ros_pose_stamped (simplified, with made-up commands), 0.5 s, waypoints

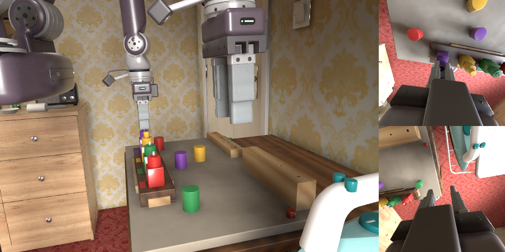R 406 -323 229, 2 -1 -100, 0 -100 1, 42. L 318 118 130, 0 0 -100, -1 -100 0, 14. Base. Camera 262 -658 291, 23 95 -22, 97 -25 -4
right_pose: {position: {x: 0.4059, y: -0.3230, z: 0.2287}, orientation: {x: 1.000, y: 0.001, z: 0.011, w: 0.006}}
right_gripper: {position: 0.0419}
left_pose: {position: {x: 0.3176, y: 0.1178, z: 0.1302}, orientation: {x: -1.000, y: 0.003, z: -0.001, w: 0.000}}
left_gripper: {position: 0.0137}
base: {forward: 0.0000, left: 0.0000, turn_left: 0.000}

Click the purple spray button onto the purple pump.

right_pose: {position: {x: 0.4056, y: -0.3228, z: 0.2286}, orientation: {x: 1.000, y: -0.002, z: 0.014, w: 0.007}}
left_pose: {position: {x: 0.3184, y: 0.1182, z: 0.1301}, orientation: {x: -1.000, y: 0.000, z: 0.001, w: 0.000}}
left_gripper: {position: 0.0000}
